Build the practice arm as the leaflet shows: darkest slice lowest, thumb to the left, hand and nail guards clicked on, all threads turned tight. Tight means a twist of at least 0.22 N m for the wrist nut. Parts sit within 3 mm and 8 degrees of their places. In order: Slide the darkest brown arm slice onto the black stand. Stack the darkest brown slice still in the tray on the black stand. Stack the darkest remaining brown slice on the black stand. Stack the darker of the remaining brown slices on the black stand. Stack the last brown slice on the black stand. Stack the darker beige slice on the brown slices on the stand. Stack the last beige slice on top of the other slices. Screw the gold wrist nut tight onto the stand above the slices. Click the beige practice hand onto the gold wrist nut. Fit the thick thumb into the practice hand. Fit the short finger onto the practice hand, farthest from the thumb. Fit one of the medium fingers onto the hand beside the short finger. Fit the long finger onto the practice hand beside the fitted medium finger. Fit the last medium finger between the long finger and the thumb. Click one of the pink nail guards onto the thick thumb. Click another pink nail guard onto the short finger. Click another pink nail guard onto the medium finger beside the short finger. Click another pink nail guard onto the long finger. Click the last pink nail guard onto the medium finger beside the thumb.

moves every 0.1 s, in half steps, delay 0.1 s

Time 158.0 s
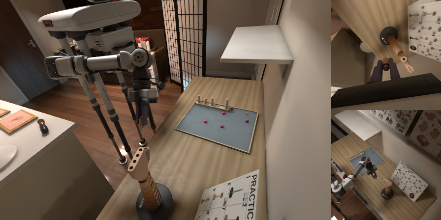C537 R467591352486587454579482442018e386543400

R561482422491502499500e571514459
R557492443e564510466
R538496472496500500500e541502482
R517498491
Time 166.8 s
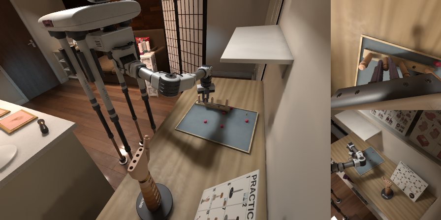C537 R549658476499600500600501498016e494581407

R492424486500502500500
R484414469
R474412450500504500500
R467416434499504502500
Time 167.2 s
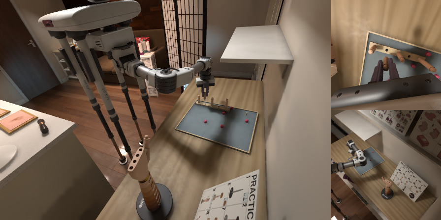C537 R547642472500600500600500497016e491574403

R464422425499504502500
R460426423499504502500
R458430419500504500500
R457434416502504501500e414476460
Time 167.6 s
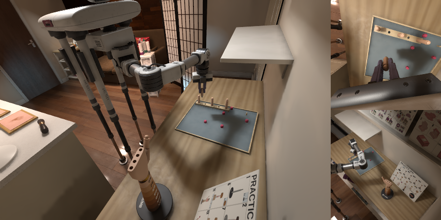C537 R539626456500600500600500493016e477565394

R456438413501506503500
R456440413499506502500
R456442413
R456442411500504500500
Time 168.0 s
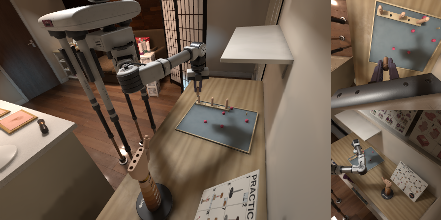C537 R530613438499600501599501490016e459559386

R454446409500504500500
R452448408499504502500
R452448408499504502500
R455450408499506502500e424460506
